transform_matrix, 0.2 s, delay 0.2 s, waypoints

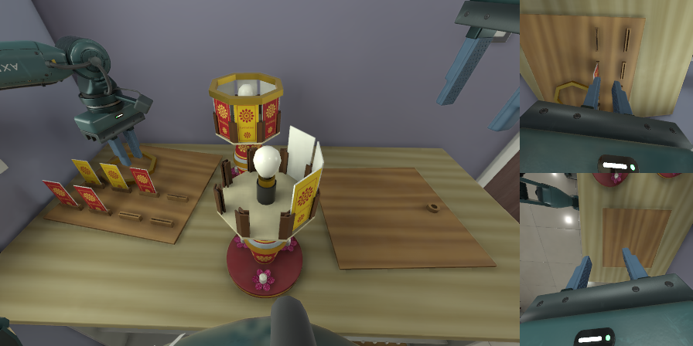R 382 -211 372, 0 0 -100, 93 37 0, 56. L 487 351 173, -1 -1 -100, -96 29 1, 22. Base. Head 6 41. Camera 113 9 483, 75 8 -66, 11 -99 0
right matrix: -0.375 0.927 0.003 0.382 0.927 0.374 0.005 -0.211 0.004 0.005 -1.000 0.372; gripper: 0.056
left matrix: -0.291 -0.957 -0.010 0.487 -0.957 0.291 -0.009 0.351 0.011 0.008 -1.000 0.173; gripper: 0.022
base: 0.000 0.000 0.000
head: 0.110 0.722

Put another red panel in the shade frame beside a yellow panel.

right matrix: -0.375 0.927 0.002 0.383 0.927 0.375 0.005 -0.212 0.003 0.004 -1.000 0.372
left matrix: -0.141 -0.990 0.000 0.515 -0.990 0.141 -0.009 0.377 0.009 -0.001 -1.000 0.135
base: 0.000 0.000 -0.001
head: 0.109 0.722
